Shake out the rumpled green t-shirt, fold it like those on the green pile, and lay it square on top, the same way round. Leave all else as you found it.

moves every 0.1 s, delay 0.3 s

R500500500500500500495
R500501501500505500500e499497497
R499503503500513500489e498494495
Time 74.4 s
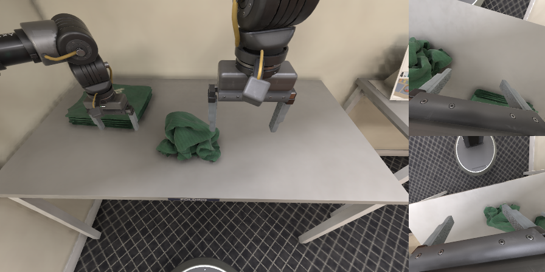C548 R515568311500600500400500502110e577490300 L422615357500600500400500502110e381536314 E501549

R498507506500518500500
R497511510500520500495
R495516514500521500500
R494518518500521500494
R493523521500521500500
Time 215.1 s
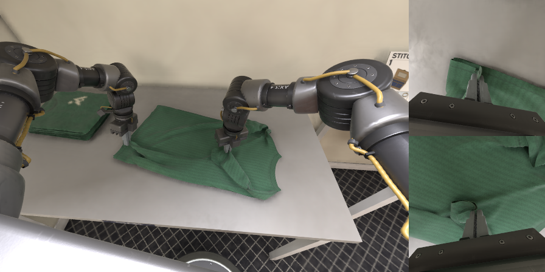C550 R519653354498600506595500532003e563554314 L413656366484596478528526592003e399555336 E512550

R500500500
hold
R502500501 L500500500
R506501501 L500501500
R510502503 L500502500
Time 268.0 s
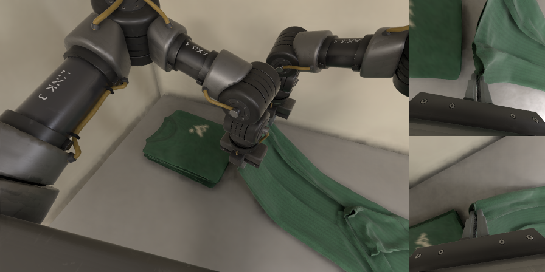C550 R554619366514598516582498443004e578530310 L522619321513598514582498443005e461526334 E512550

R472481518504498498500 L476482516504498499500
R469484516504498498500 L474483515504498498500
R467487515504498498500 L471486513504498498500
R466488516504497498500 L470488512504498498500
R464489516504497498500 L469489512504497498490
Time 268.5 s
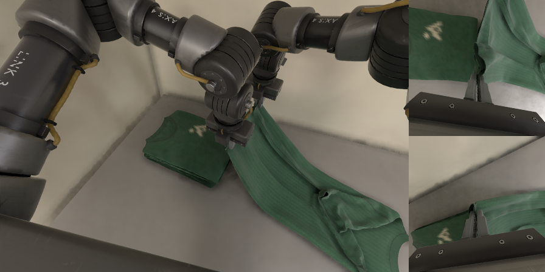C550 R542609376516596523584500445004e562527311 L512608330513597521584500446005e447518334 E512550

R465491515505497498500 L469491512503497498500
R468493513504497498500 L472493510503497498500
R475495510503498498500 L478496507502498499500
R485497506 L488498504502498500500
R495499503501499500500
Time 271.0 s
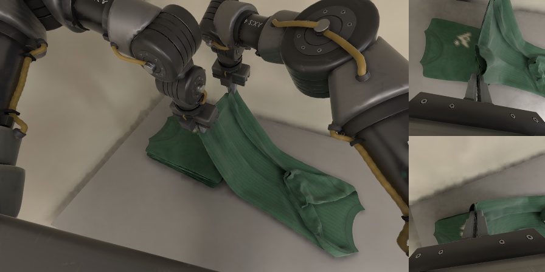C550 R522602386519593532587500450004e538531310 L495602338517594529587500450004e429516334 E512550

R515499497500503500500 L511500500500502500500 B500500516
R517499496500503500500 L512499499500503499500 B500500517
R518500496500503500500 L513499499500503499500 B500500519
R519500495500503500500 L514499499501503500500 B500500520
R521500495500504500500 L515500498501504500500 B500500521
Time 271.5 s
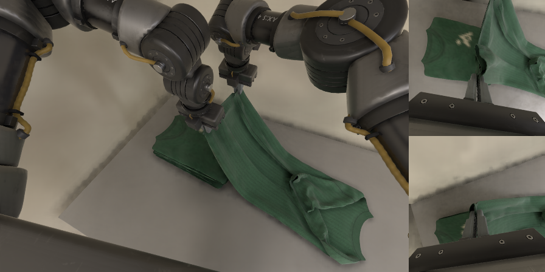C550 R529602384520593531584500446004e545529311 L499602338518594529585500447004e432516334 E512550

R523499494500504500500 L517500498500504500500 B501500521
R524499493500504500500 L518500498500504500500 B501500522
R525500493500504500500 L518500498500504500500 B500500523
R525501492500504500500 L518500498500504500500 B500500524
R526499491500504500500e523493498 L518499496500504500500 B500500525
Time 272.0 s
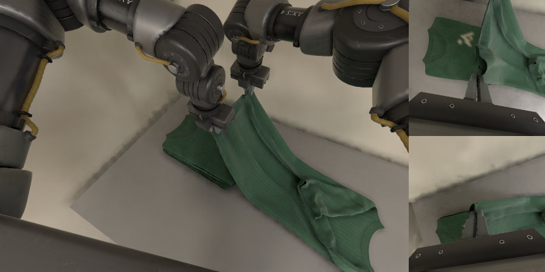C550 R538602382522593530581500442004e554527311 L506602338520594528581500442004e437516335 E512550

R526499490500505500500e523492496 L519499496500505500500 B500500525
R528500490500505500500 L520500496500505500500 B500500526
R528500489500505500500 L521500496500505500500 B500500525
R529500489500505500500 L522500495501505500500 B500500526
R529500488499505500500 L522499494501505499500 B500500526
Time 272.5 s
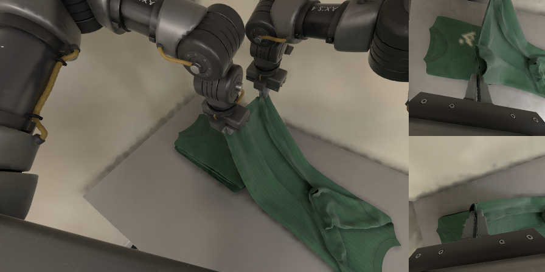C550 R552602378524593528576500435004e569523310 L516602336522594526576500435004e445517333 E512550

R528499487500505500500 L521499494500505499500e517497495 B500500527
R528499487500505500500 L521500494500505500500e518498495 B500500526
R528499486500505500500 L521500494500505500500 B500500526
R529500485500505500500 L521500492500505500500 B500500525
R528500485500506500500 L521499492500505500500 B500500526
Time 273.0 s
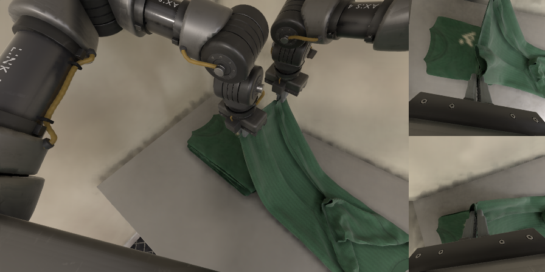C550 R566602372527593526570500429004e582521307 L527602333524594524570500429004e454517331 E512550

R527500485500505500500 L521499492500505500500 B500500525
R526499485500505500500 L520500492500505500500 B500500524
R526500484500505500500 L519500492500505500500 B500500523
R525500484499505500500 L519500492500505500500 B500500523
R524500484499505500500 L518499492500505499500 B500500522
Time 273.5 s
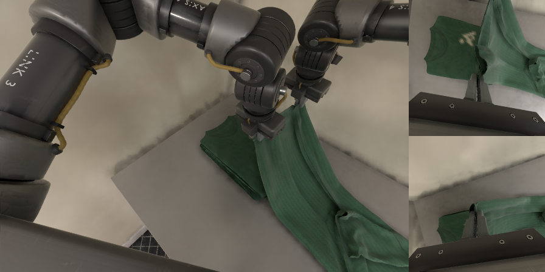C550 R580602364529593524563500423004e595521302 L537602330526594521564500423004e463518329 E512550

R523500484500505500500 L518500491500505499500 B500500521
R521500485500504500500 L516499492501504500500 B500500519
R520499485500504500500 L516500491501504500500 B500500519
R520499485500504500500 L516499492500504500500 B501500518
R518500486500504499500e514496489 L514500492500504500500 B501500516
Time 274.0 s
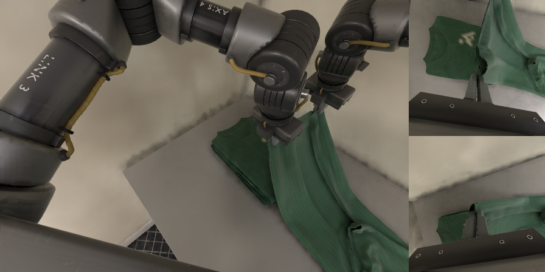C550 R592602356531593521556500417004e605520296 L546602326528594519557499418004e471519327 E512550

R517500487500504499500 L513499493500504500500 B500500515
R515500488500503500500 L512500493500503500500 B500500513
R514499487500503500500 L511499493500503500500 B500500512
R513499488500503500500 L510499493500503500500 B500500510
R512500490 L509500494 B500500509
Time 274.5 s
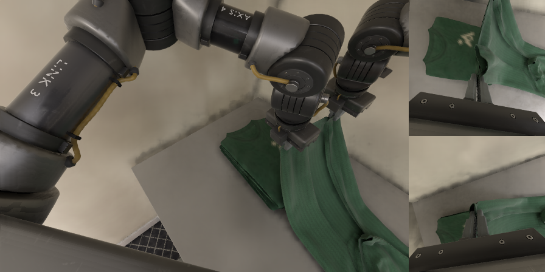C550 R601603349533593519551500414004e613520290 L554602322529594517551500414004e477520324 E512550

R510500492500502500500 L508500495500502499500 B500500508
R508500493500502500500 L507500496 B500500507
R506499494 L505500496500502500500 B500500505
R506499494500501500500 L504499496
R506500495 L504499497
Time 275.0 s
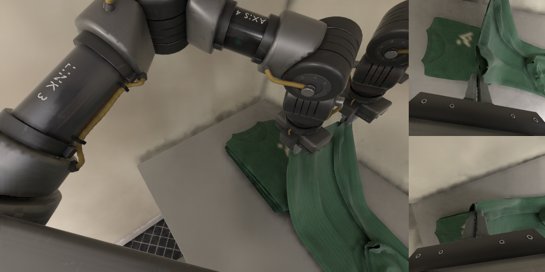C550 R607602344533593517547500412004e618520287 L558602319530594516547500412004e480520322 E512550

R505500495500501500500 L504500498500501500500
R503500497500501500500 L503500498
hold
hold
L499500500
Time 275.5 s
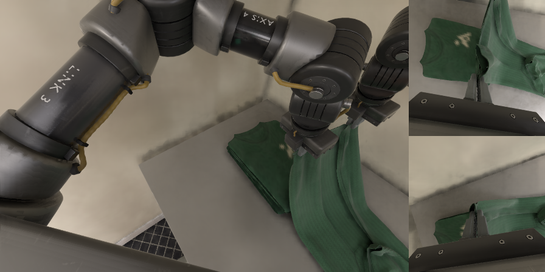C550 R610602342533593517545500411004e620520284 L561602317530594515545500411004e482520321 E512550

hold
hold
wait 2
R495505506e492498506 L495505506
R490511512501500499500e483496513 L489512512501500499500
R484517520501499498500e473495520 L483518519
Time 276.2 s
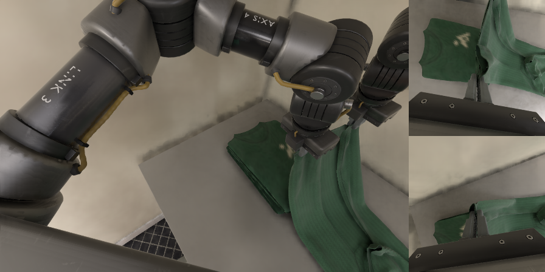C550 R610602342533593517545500411004e620520284 L561602317530594515545500411004e482520321 E512550

R480519524501498497500e471501523 L480520522501499499500
R479520525502498497500e472509524 L479520523500498499500
R479520524e474514523 L480520522500498499500
R480521524502498498500 L481520522501498499500
R479522524 L481520521
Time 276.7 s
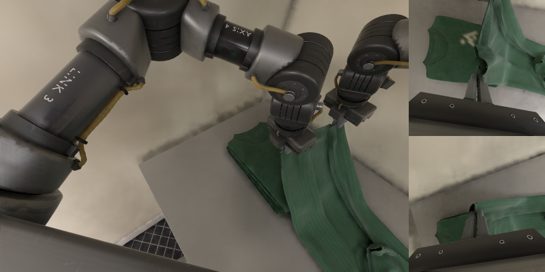C550 R603611351536591518546499411004e609520293 L554611325532594516546500411004e476526327 E512550

R478522524502498498500e476524520 L480520521501498499500
R478521523502498498500 L481520521
R482518520502498498500 L484517518
R487513515 L488512514500499500500
R494507508 L494506507
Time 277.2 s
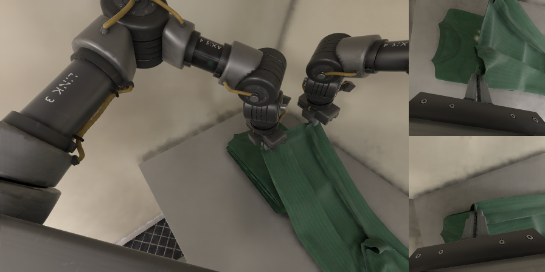C550 R593620362538590521548500412004e598528302 L545620335532593518548500412004e467532333 E512550

L498502502
L500500499
hold
hold
hold
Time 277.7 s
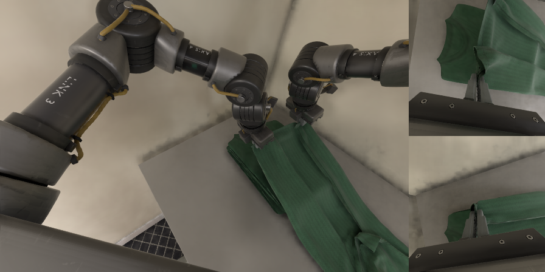C550 R589625367539589522549500413004e591534307 L541624340532593518549500413004e462536336 E512550

hold
hold
Le502494498
Le504485495
Le509477491
Le511472488
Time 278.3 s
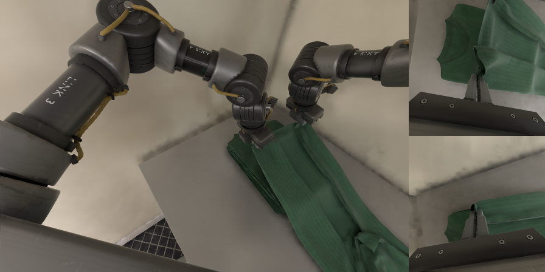C550 R589625367539589522549500413004e591534307 L541624340532593518549500413004e462535336 E512550

Le513472486
Le511478488
hold
hold
hold
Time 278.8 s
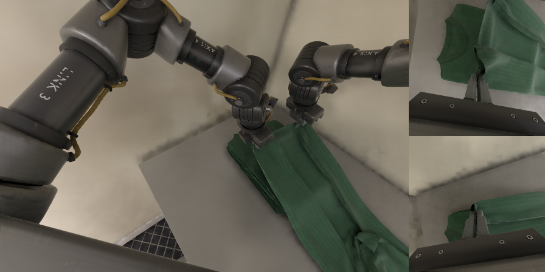C550 R589625367539589522549500413004e591534307 L541624340532593518549500413004e467525331 E512550

hold
hold
R497505505500500499500 L497506505
R493511511501500498500 L493512510501499499500
R489518517 L489519516
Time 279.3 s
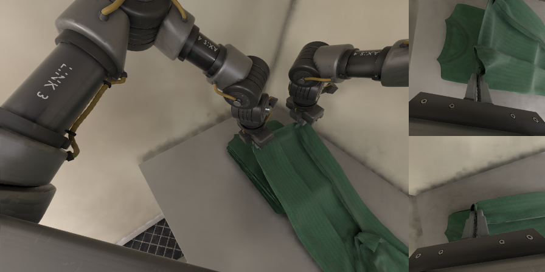C550 R589625367539589522549500413004e591534307 L541624340532593518549500413004e468523330 E512550

R487521519501499498500 L487522520e484526514
R486523519502499498500 L487524520501500499500
R486523519502500497500 L486525519
R486523520502500498500e470533508 L487523519501500498500e481528512
R486521521502499498500e470536506 L488521518e481530511
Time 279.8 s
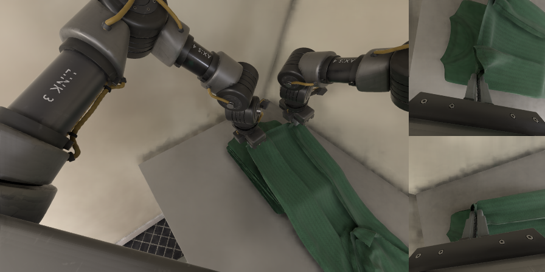C550 R585632373541588523549500413004e581543312 L537632346533593519549500413004e463532335 E512550

R489519518e474533503 L489519517501500499500e485524507
R491514514502500498500e476525502 L492515513e494513503
R495507506 L496507507
R497503502 L499503502
hold
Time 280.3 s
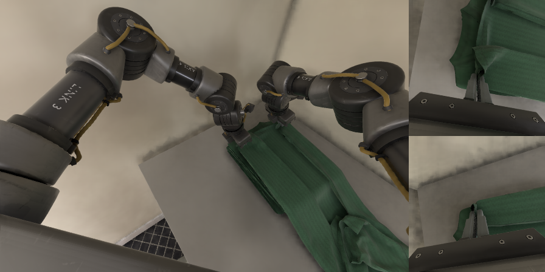C550 R579643383544586525549499413004e567558314 L531643355535592520549500413004e456543339 E512550

hold
hold
hold
hold
R498504501 L498502501
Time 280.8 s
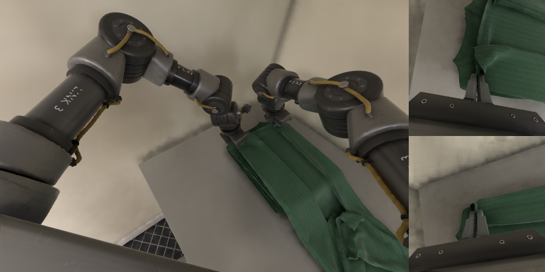C550 R578643384545585526549500413004e565559315 L530644357535591520549500413004e455544339 E512550

R497505501499500501518 L497502501500500500518
L497502501
hold
hold
hold
hold
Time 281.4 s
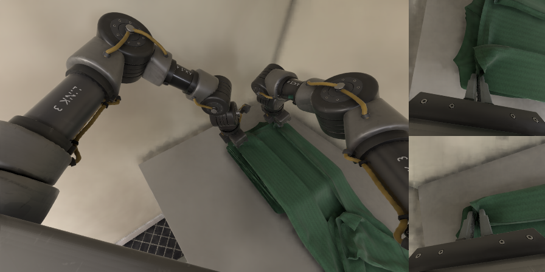C549 R577644384545586525549500413020e564560315 L530644357536591520549500413004e455544340 E512550

R500501499500500500503 L500499500500500500504
R500493501 L499490502
R499484502500500500509 L497480504500500500505
R498475503499498501500 L497472504499497501500
R496472502499496502500 L496471501498495501500
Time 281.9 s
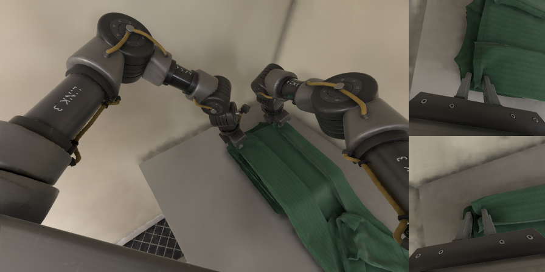C550 R577644384545585525549500413024e564560315 L529644357535591520549500413026e454543339 E512550

R496474501497493503500 L498475498497491502500
R496481499496490503503 L500481494496488503504
R495486497495488504500 L502485489495486504500
R495487496495487504500 L504486485495486504500
R493488493495487504500 L504487481496486504500
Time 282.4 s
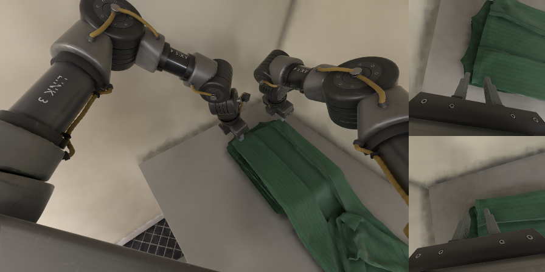C550 R576632385541587526555499416034e568550314 L528632358532593520557499418035e454534338 E512550

R491488492495488504504 L504488477496486504504
R490489490495488504500 L505490472495486504500
R489491489495488504500 L508491468495486504500e523490489
R489492487495487504500 L509493464495487504500e525491488
R488492485495488504504 L510494461496487504504
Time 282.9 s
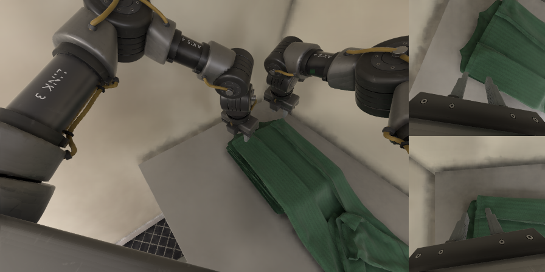C550 R572626383530592526572497430038e576542312 L529625349521596519575497434039e462529334 E512550

R487493483495488504500 L510495460496488504500
R486494481495488504500 L510496459496488503500
R486496479495487504500 L510497459496489503500
R485496478495488504503 L510498459496490503500
R485496476495488504500 L511498459497491503500
